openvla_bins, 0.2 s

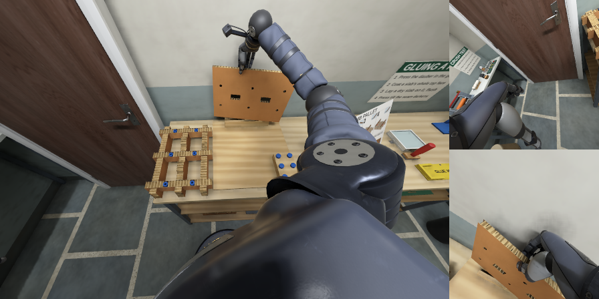R 74 -366 687, -8 57 82, -6 -82 57, 8, tips 16 36 123, 18 60 125, 4 59 124, -12 57 122, -27 57 109. L -534 320 347, 0 57 82, 61 65 -45, 96, tips 15 12 123, 21 -106 124, 4 -106 125, -13 -107 122, -28 -104 102. Base. Head -38 55. Camera 724, 0 -57 -82

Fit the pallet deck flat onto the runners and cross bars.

127 120 117 128 128 128 0 128 128 128 128 127 127 128 128 128 128 128 128 128 128 128 128 128 128 128 128 128 255 128 128 128 128 128 128 128 128 128 128 128 128 128 128 128 128 128 128 128 128
